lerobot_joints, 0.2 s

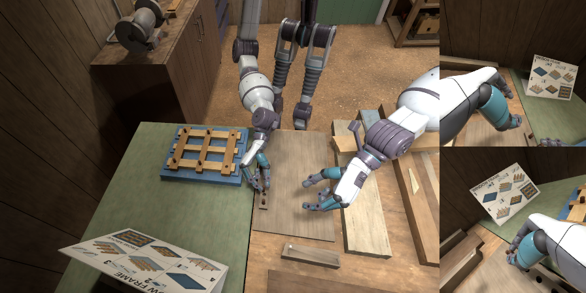R joints 32 1 -43 75 -24 -41 119, 760 187 86, 46 70 -55, 80 -60 -9, 0, tips 21 43 153, 24 70 155, 8 54 90. L joints 56 61 -66 88 62 -17 71, 783 349 222, 28 -69 -67, -92 -39 2, 28, tips 22 -24 153, 22 -92 155, 9 -55 93. Torso joints 552. Camera 1134 376 892, -44 -42 -79, -55 82 -13
{"right_j1.pos": 32.3, "right_j2.pos": 0.6, "right_j3.pos": -43.3, "right_j4.pos": 75.1, "right_j5.pos": -24.3, "right_j6.pos": -40.6, "right_j7.pos": 119.2, "right_grip.pos": 0, "right_thumb_x.pos": 21.1, "right_thumb_y.pos": 42.6, "right_thumb_z.pos": 152.9, "right_index_x.pos": 24.4, "right_index_y.pos": 70.0, "right_index_z.pos": 154.6, "right_middle_x.pos": 8.4, "right_middle_y.pos": 53.7, "right_middle_z.pos": 89.7, "left_j1.pos": 56.1, "left_j2.pos": 61.1, "left_j3.pos": -65.5, "left_j4.pos": 87.7, "left_j5.pos": 61.8, "left_j6.pos": -17.3, "left_j7.pos": 71.4, "left_grip.pos": 24, "left_thumb_x.pos": 21.7, "left_thumb_y.pos": -24.3, "left_thumb_z.pos": 152.9, "left_index_x.pos": 21.7, "left_index_y.pos": -91.8, "left_index_z.pos": 154.7, "left_middle_x.pos": 8.9, "left_middle_y.pos": -54.6, "left_middle_z.pos": 92.7, "t1.pos": 552.1}

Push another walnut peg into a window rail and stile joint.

{"right_j1.pos": 34.7, "right_j2.pos": 6.8, "right_j3.pos": -47.4, "right_j4.pos": 83.7, "right_j5.pos": -13.5, "right_j6.pos": -48.6, "right_j7.pos": 110.3, "right_grip.pos": 0, "right_thumb_x.pos": 22.2, "right_thumb_y.pos": 52.5, "right_thumb_z.pos": 149.9, "right_index_x.pos": 25.4, "right_index_y.pos": 60.1, "right_index_z.pos": 151.6, "right_middle_x.pos": 8.4, "right_middle_y.pos": 53.8, "right_middle_z.pos": 85.8, "left_j1.pos": 56.1, "left_j2.pos": 61.1, "left_j3.pos": -65.4, "left_j4.pos": 87.8, "left_j5.pos": 61.6, "left_j6.pos": -17.4, "left_j7.pos": 71.6, "left_grip.pos": 24, "left_thumb_x.pos": 21.7, "left_thumb_y.pos": -24.4, "left_thumb_z.pos": 153.0, "left_index_x.pos": 21.6, "left_index_y.pos": -91.6, "left_index_z.pos": 154.7, "left_middle_x.pos": 8.9, "left_middle_y.pos": -54.6, "left_middle_z.pos": 92.9, "t1.pos": 551.7}
